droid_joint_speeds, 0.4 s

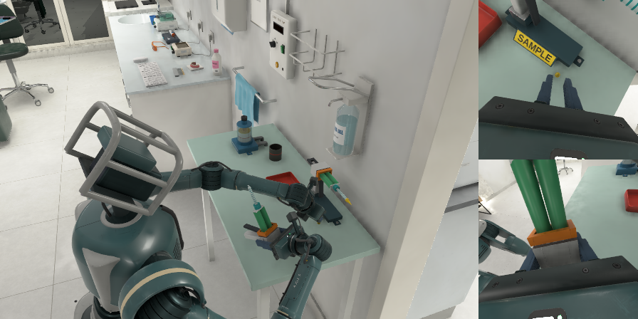R joints 40 17 -27 91 -83 92 -63, 437 -6 97, -28 86 -42, 94 33 6, 58. L joints 78 4 -80 58 -138 79 71, 667 36 49, 55 16 -82, 27 -96 0, 22. Torso joints 350. Base. Camera -26 -764 1000, 37 74 -56, 89 -46 -3

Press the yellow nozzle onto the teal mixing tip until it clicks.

[0.00, 0.00, 0.00, 0.00, 0.00, 0.00, 0.00, 0.57, -0.05, -0.08, -0.01, -0.28, 0.00, -0.20, -0.11, 0.80, 0.000, 0.000, 0.000, 0.000]
